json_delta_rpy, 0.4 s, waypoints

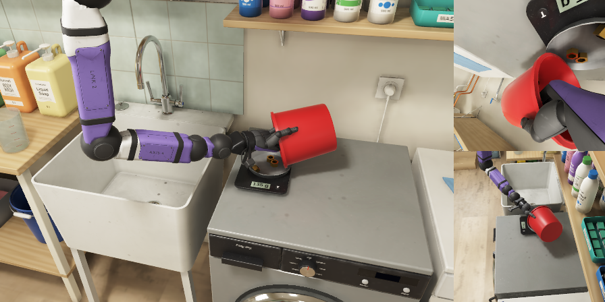R 409 282 1040, 80 33 50, 25 57 -78, 0, tips 16 41 121, 21 54 121, 4 51 123, -13 49 119, -27 51 106. Camera 476 -692 1651, -23 78 -58, 96 26 -2

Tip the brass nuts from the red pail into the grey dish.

{"arm": {"position": {"x": -3.0, "y": -1.6, "z": 0.0}, "rotation": {"roll": 0.6, "pitch": -1.2, "yaw": 0.0}, "thumb": {"thumb_x": -1.9, "thumb_y": 30.1, "thumb_z": -18.0}, "index": {"index_x": -0.3, "index_y": -6.6, "index_z": -2.1}, "middle": {"middle_x": 1.9, "middle_y": -22.8, "middle_z": -15.0}, "ring": {"ring_x": 0.9, "ring_y": -3.1, "ring_z": -1.6}, "little": {"little_x": 0.2, "little_y": -0.2, "little_z": 0.5}}}
